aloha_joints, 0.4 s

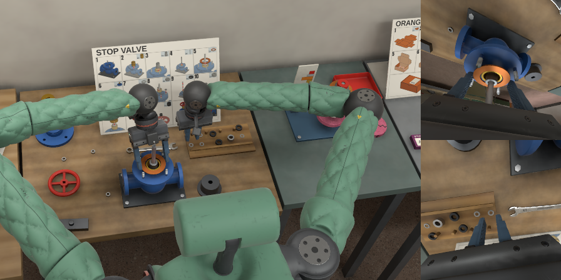R joints 94 44 -100 113 -91 82 -111, 711 -147 835, 0 0 -100, 0 100 0, 23. L joints 105 33 -106 114 -54 82 -100, 579 21 923, -46 -5 -88, 11 -99 0, 76. Torso joints 550. Base. Camera -459 309 2437, 56 -25 -79, -29 -95 10
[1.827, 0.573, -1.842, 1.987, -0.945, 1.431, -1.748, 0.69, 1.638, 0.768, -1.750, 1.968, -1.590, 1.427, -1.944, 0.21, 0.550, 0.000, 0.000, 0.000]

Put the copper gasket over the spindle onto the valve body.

[1.814, 0.571, -1.847, 1.986, -0.960, 1.423, -1.750, 0.62, 1.638, 0.768, -1.750, 1.968, -1.590, 1.427, -1.944, 0.21, 0.550, 0.000, 0.000, 0.000]
